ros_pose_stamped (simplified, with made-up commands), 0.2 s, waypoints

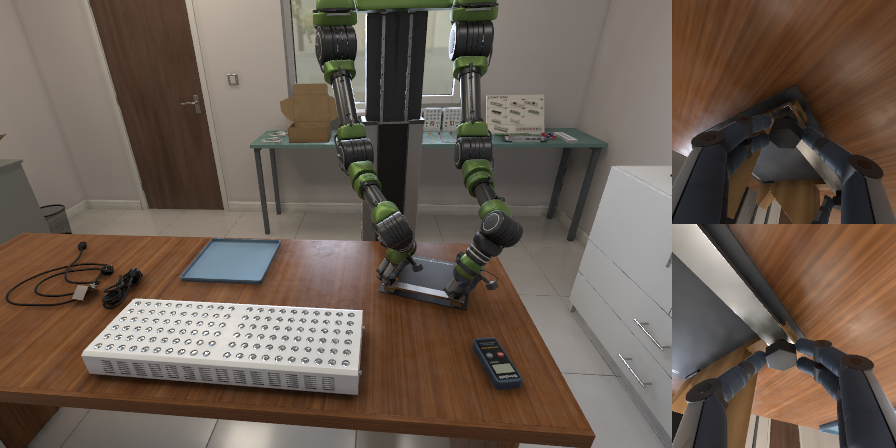R 499 -68 54, -24 -20 -95, 64 -77 0, 31, tips 0 -27 146, 12 21 147, -12 21 147. L 571 120 51, -35 -3 -94, 50 -85 -16, 33, tips 0 27 145, 12 -22 146, -12 -23 146. Base. Camera 1424 -205 704, -89 -2 -45, -1 100 -3
right_pose: {position: {x: 0.4992, y: -0.0679, z: 0.0544}, orientation: {x: 0.928, y: 0.338, z: -0.148, w: 0.055}}
right_gripper: {position: 0.0307}
right_thumb: {thumb_x: 0.0000, thumb_y: -0.0270, thumb_z: 0.1456}
right_index: {index_x: 0.0115, index_y: 0.0207, index_z: 0.1467}
right_middle: {middle_x: -0.0115, middle_y: 0.0210, middle_z: 0.1467}
left_pose: {position: {x: 0.5711, y: 0.1200, z: 0.0514}, orientation: {x: -0.946, y: -0.270, z: 0.175, w: 0.034}}
left_gripper: {position: 0.0327}
left_thumb: {thumb_x: 0.0000, thumb_y: 0.0273, thumb_z: 0.1452}
left_index: {index_x: 0.0115, index_y: -0.0221, index_z: 0.1462}
left_middle: {middle_x: -0.0115, middle_y: -0.0229, middle_z: 0.1462}
base: {forward: 0.0000, left: 0.0000, turn_left: 0.000}

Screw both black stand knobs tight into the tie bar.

right_pose: {position: {x: 0.4983, y: -0.0695, z: 0.0549}, orientation: {x: 0.983, y: 0.103, z: -0.154, w: 0.019}}
right_gripper: {position: 0.0262}
right_thumb: {thumb_x: 0.0000, thumb_y: -0.0274, thumb_z: 0.1452}
right_index: {index_x: 0.0115, index_y: 0.0157, index_z: 0.1467}
right_middle: {middle_x: -0.0115, middle_y: 0.0160, middle_z: 0.1467}
left_pose: {position: {x: 0.5732, y: 0.1180, z: 0.0514}, orientation: {x: -0.982, y: -0.076, z: 0.161, w: 0.066}}
left_gripper: {position: 0.0297}
left_thumb: {thumb_x: 0.0000, thumb_y: 0.0279, thumb_z: 0.1452}
left_index: {index_x: 0.0115, index_y: -0.0181, index_z: 0.1462}
left_middle: {middle_x: -0.0115, middle_y: -0.0189, middle_z: 0.1462}
base: {forward: -0.0003, left: -0.0005, turn_left: 0.000}
